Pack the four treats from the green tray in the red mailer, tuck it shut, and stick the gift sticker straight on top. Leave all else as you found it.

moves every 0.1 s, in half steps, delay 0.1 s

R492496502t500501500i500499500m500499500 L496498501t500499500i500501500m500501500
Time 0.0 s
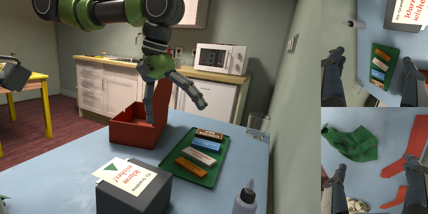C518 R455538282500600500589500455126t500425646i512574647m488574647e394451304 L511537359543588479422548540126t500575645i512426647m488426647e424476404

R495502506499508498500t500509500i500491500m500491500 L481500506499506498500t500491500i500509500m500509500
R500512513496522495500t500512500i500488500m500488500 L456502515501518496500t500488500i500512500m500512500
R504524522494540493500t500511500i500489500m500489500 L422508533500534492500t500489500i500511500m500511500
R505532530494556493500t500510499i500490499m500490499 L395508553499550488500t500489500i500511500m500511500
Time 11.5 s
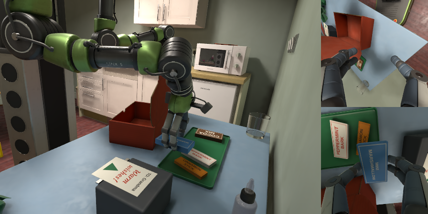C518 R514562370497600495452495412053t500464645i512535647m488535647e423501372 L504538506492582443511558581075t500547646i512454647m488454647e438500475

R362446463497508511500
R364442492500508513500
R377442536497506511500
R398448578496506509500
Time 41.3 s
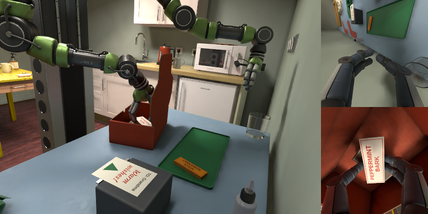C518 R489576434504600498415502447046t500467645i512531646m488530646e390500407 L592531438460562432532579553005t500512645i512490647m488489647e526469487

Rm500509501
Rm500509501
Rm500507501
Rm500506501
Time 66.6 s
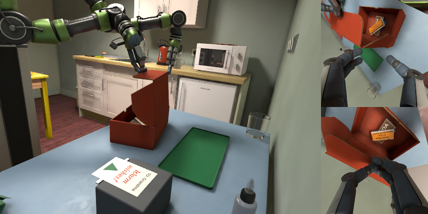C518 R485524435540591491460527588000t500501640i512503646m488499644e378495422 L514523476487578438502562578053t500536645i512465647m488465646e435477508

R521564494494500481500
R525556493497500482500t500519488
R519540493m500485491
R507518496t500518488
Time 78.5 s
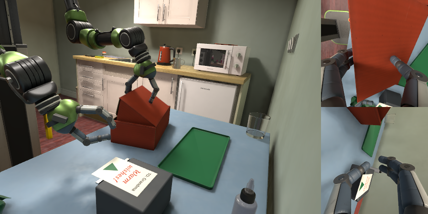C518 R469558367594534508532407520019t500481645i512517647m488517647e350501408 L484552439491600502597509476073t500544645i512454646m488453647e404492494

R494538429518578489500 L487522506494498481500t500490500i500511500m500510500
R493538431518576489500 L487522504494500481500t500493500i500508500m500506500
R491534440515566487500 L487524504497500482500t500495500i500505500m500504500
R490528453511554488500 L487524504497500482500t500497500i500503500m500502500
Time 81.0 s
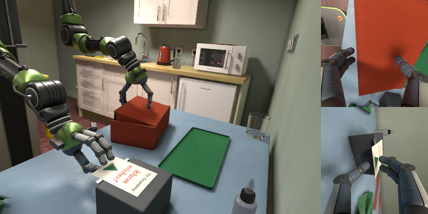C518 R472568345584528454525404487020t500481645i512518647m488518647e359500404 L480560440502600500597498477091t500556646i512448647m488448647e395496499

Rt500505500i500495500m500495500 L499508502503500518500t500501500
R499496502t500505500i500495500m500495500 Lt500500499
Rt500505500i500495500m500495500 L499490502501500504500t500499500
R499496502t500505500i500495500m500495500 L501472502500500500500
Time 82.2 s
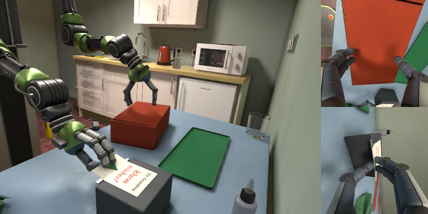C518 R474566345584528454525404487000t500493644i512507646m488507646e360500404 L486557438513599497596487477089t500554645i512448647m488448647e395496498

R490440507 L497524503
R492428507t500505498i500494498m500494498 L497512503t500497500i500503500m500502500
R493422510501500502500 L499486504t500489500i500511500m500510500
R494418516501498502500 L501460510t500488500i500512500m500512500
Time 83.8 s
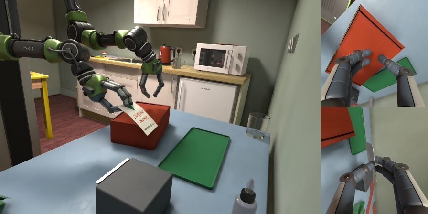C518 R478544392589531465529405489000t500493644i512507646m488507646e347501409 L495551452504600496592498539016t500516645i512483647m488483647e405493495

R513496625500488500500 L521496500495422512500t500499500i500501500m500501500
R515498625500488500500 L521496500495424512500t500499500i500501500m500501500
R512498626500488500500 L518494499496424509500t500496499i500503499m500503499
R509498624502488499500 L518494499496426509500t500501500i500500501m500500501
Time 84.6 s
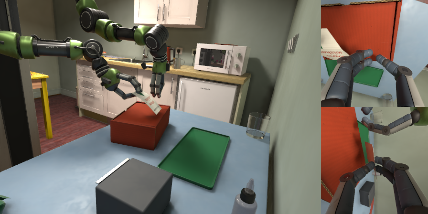C518 R481544432592531476530405492000t500493644i512507646m488507646e356501412 L502550451498600491531510594006t500511645i512488646m488489646e425479485

Lt500500501i500501500m500501500
Lt500499500i500502500m500502500
Lt500497499i500503499m500503499
Lt500501500i500500501m500500501
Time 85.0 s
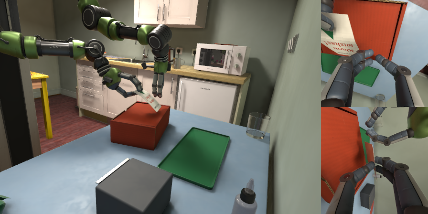C518 R481544436592531477530405493000t500493644i512507646m488507646e357500412 L502550451498600490523510597004t500511645i512490646m488490646e427477484

hold
Li500498501m500498501
R500498500 L498496501
Re502512501 Le501512502
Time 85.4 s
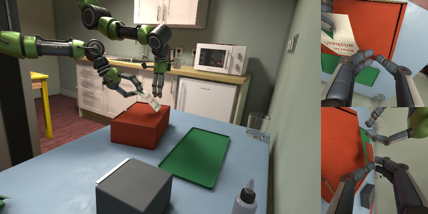C518 R481544436592531478530405493000t500493644i512507646m488507646e357500412 L502550451498600490523510597004t500511645i512490647m488490647e427476484

R498496501e500524500 Le499526502
Re500536500 L496498501e497540503
Re500542500 Le497546503
R498498501e500544500 Le499546502
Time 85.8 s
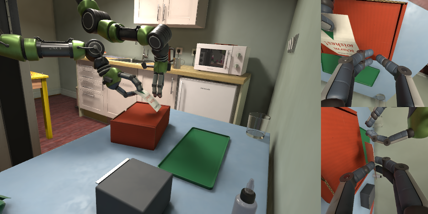C518 R481544436592531478530405493000t500493644i512507646m488507646e356503412 L502550451498600490523510597005t500511645i512489647m488490647e426480484

Re502544501 L498498501e501544502
R498500501e502538501 Le502538499
Re502530501 L498500501e502528499
Le502516499
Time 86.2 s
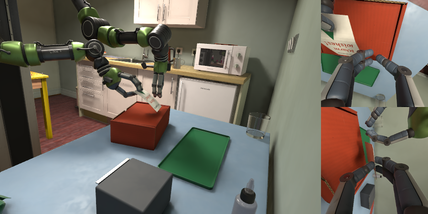C518 R481544436592531478531405493000t500493644i512507646m488507646e356511412 L502550451498600490523510597005t500511645i512489647m488490647e425488485

hold
hold
hold
R498516501 L494504481t500499501i500502500m500502500
R499532502 L493510460498500501500t500496501i500505500m500506500
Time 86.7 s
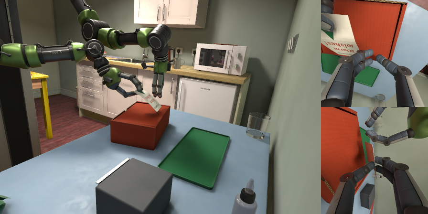C518 R481544436592531478530405493000t500493644i512507646m488507646e356513412 L502550451498600490523510597005t500511645i512489647m488490647e425490485

R494540502 L489516441i500505500
R488538503 L487520435t500494500i500505500
R484534503 L485522436500502500500t500495498i500504499m500503499
R481532506 L485524440t500492497i500506498m500506498
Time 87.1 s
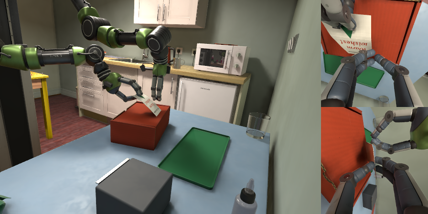C518 R481550437592531477530405493000t500493644i512507646m488507646e356513412 L502552443497599490523511597000t500508646i512494647m488495647e427487480

R483530505 L484528451
R483530505 L483532463t500495498m500505498
R487530504 L485532477t500499499i500501499m500501499
R488528503t500503499i500495498m500495498 L488530487t500499500i500501500
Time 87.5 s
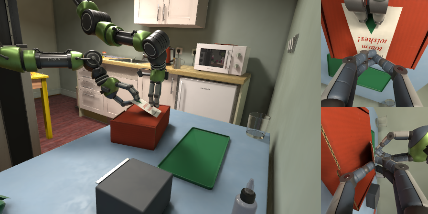C518 R478555437592531477530405493000t500493644i512507646m488507646e354513411 L499557434497599490524510597000t500504645i512496646m488496647e429482474

R490520503t500501499i500498499m500498499 L494530493
Rt500499500i500501500m500501500 L496528499t500497499i500502499m500502499
R497502503t500498500i500503500m500503500 L498518501t500498499i500502499
Rt500497500i500504500m500504500 Lt500498499i500503499m500503499
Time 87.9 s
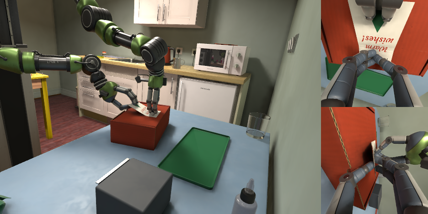C518 R477559437592531478530405493000t500492644i512507646m488507646e354513411 L498562432497599490524510597000t500505645i512495647m488496646e431478472

R497498503t500496500i500505500m500505500 Lt500498499
R492500502t500493500i500506500m500506500 Lt500494498i500506498m500506498
R488500503t500492500 Lt500493497i500506497m500507497
R487500504t500493500 Lt500494497
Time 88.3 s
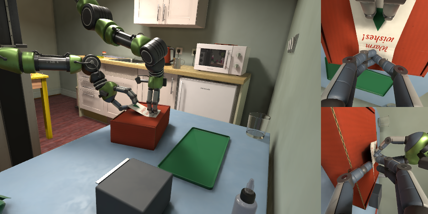C518 R477559438592531478530405493008t500487645i512512646m488512646e354513411 L499563432498599490524510596000t500504644i512496647m488496646e431478471

R487500504 Lt500495498i500505498m500505498
R487502504500500500500t500497500m500501500 Lt500494498i500506498m500506498
R487502504
R487502504
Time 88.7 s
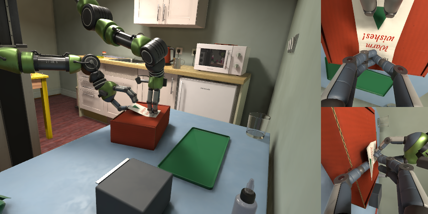C518 R476558438592531478530405493016t500482645i512515646m488515646e353513411 L499563432498599490524510596000t500503644i512497646m488497646e431478471

Rt500499500 Lt500496498i500504498m500504498
R488502503 Lt500497499m500504499
Rt500501500
Ri500501501 Lt500495498i500505498m500505498
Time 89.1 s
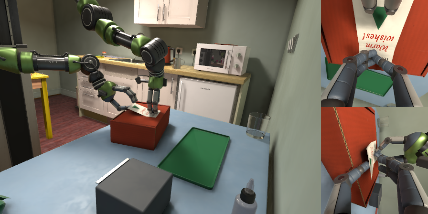C518 R475558438593531478530405493017t500481646i512515646m488515646e353513411 L499563432498599490524510596000t500503644i512496646m488497646e431478471

R490502503
Rt500501499
hold
R492500502t500502499
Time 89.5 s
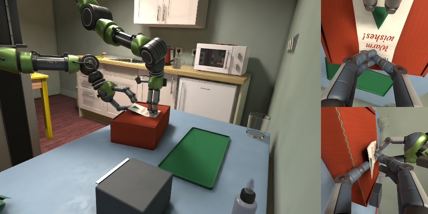C518 R475559438593531478530405493017t500482646i512516647m488515646e352513410 L499563432498599490524511596000t500503644i512496646m488497646e431478471

hold
hold
Rt500502499
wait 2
R494500500t500502499
Rt500502499
R492500500
Rt500503499
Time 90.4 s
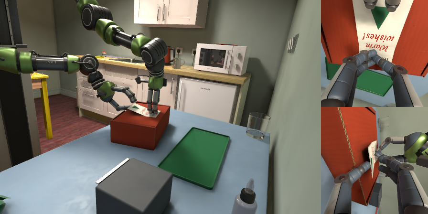C518 R474559438593531478530405493016t500482645i512516647m488515646e352513410 L499563432498599490524511596000t500503644i512496646m488497646e431478471

R488498503t500501500
R488498503
R485500504t500499501
R481500506 L495504504
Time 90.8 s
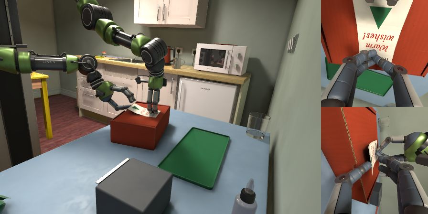C518 R473559439592531478530405493014t500484645i512516647m488515646e351513410 L499563432498599490524511596000t500503644i512496646m488497646e431478471

R475500507 L491492505
R468496505t500496500i500504499m500504500 L485480506
R458486493t500487500i500512500m500513501 L469478509
R452474477t500488500 L456484513t500495498i500504498
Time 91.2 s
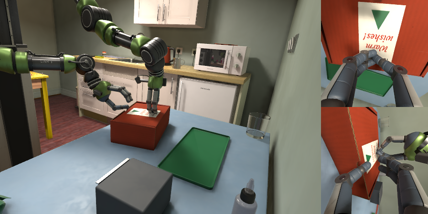C518 R469559439592531478530405493016t500483646i512516647m488516646e348513408 L498562432497599490524510597000t500503644i512496646m488497646e430480472

R443462460i500509500m500509500 L442494517
R440458451 L439498518
R442458450 L442502517
R449462454m500501500 L450508514
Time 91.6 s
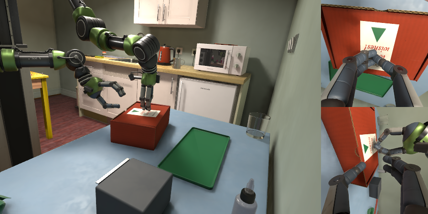C518 R461554434592531478530405493039t500471646i512527647m488527647e339513403 L490560434498599490524511596000t500504645i512496646m488497646e421490477

R464472471 L467518509t500497499i500503499m500503499
R481486485 L481524506t500499500i500501500m500501500
L492520502
Lt500499500
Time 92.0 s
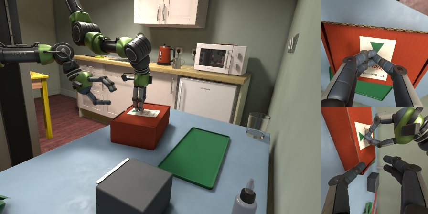C518 R454549428592531478530405493039t500471646i512528647m488528647e332511400 L484562436498599490524510597000t500504645i512496647m488496646e416495480

Li500502499
L499506502t500498499m500503499
L499490502t500501500i500501499m500501499
L499472502t500503501i500498500m500498500
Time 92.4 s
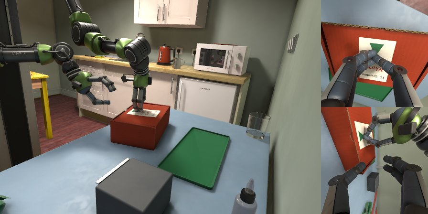C518 R454549428592531478530405493039t500471646i512528647m488528647e331511400 L484563436498599490524511596000t500504645i512496647m488496647e416494480

L502454508499500498500t500513501i500488500m500488500
L504440515498500494500t500521500i500480500m500482500
L513432530497500490500t500522500i500479500m500479500
L521424542496500485500
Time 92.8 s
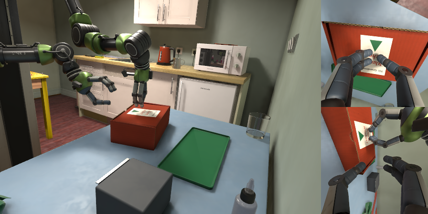C518 R455549428592531478530405493039t500471646i512528647m488528647e331511400 L485556437499599489524510596017t500518646i512484647m488484646e415496481

L530422552495500483500i500492500m500491500
L531422558494500481500
L530432552495500483500
L523444543496500485500
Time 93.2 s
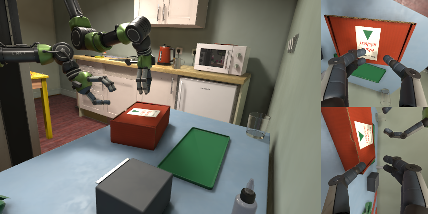C518 R454549428592531478530405493039t500471646i512528647m488528647e331511400 L489543445509599486525511596039t500529645i512473647m488473646e412499486

L514464525
L506480513
hold
hold
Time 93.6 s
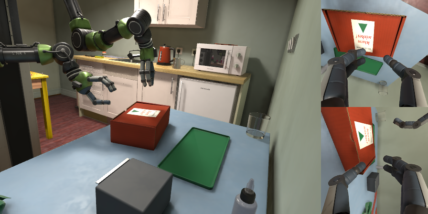C518 R454549428592531478530405493039t500471646i512528647m488528647e331511400 L492538449514598485526511596039t500529645i512472647m488472646e411501489

hold
hold
hold
hold
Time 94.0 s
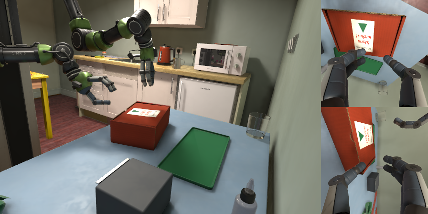C518 R454549428592531478530405493039t500471646i512528647m488528647e331511400 L492538449514598485526511596039t500529645i512472647m488472646e411501489

hold
hold
hold
hold
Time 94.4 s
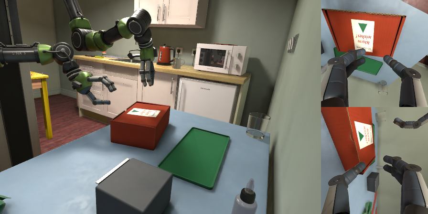C518 R454549428592531478530405493039t500471646i512528647m488528647e331511400 L492538449514598485526511596039t500529645i512472647m488472646e411501489

done
